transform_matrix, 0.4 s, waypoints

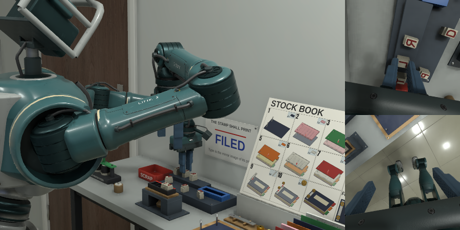R 352 -5 304, 0 0 -100, 0 -100 0, 110. L 554 384 77, 0 0 -100, -93 -36 0, 18. Base. Camera -81 -1192 651, 34 91 -22, 94 -35 1
right matrix: 1.000 -0.001 0.000 0.352 -0.001 -1.000 0.001 -0.005 0.000 -0.001 -1.000 0.304; gripper: 0.110
left matrix: 0.358 -0.934 0.001 0.554 -0.934 -0.358 0.003 0.384 -0.003 -0.002 -1.000 0.077; gripper: 0.018
base: 0.000 0.000 0.000

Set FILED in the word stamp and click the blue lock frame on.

left matrix: 0.358 -0.934 0.001 0.548 -0.934 -0.358 0.003 0.376 -0.003 -0.002 -1.000 0.116; gripper: 0.011
